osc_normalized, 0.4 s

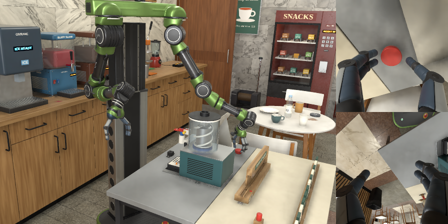R 269 -283 1031, 18 0 -98, 3 100 1, 100, tips 0 -59 145, 12 58 147, -12 58 146. L 378 558 797, 0 0 -100, -99 14 0, 61, tips 0 40 146, 12 -39 147, -12 -39 147. Base. Camera 1639 -1032 1623, -75 59 -29, 61 79 3

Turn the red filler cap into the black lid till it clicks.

[0.000, 0.000, 0.000, 0.000, 0.000, 0.000, -0.59, 0.000, 0.000, 0.000, 0.000, 0.000, 0.000, 0.000, 0.000, 0.000, 0.001, -0.001, -0.043, 0.009, -0.002, 0.014, 0.08, 0.000, 0.038, 0.004, 0.000, -0.028, 0.000, 0.000, -0.028, 0.000, 0.000, 0.000, 0.000]
